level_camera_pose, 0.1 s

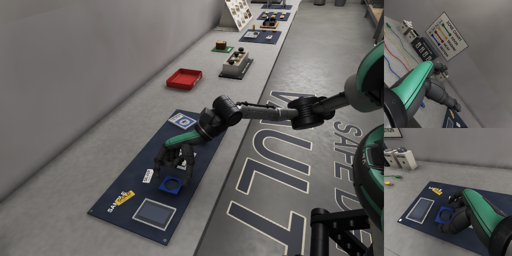R -76 485 449, -24 79 -57, -92 0 39, 42, tips 15 8 124, 15 86 125, 6 44 74, -10 40 66, -22 39 60. L -87 237 3, -37 1 93, 93 -3 37, 96, tips 15 12 123, 21 -106 124, 4 -106 125, -13 -107 122, -28 -104 102. Base. Camera 523, -3 59 80, 100 5 0
R481621362476579443408500539042t500500500i500500500m500500500r500500500l500500500 L478559251463501593593497537096t500500500i500500500m500500500r500500500l500500500 B500500500

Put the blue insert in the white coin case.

R481625362m500499500r500500499l500499500
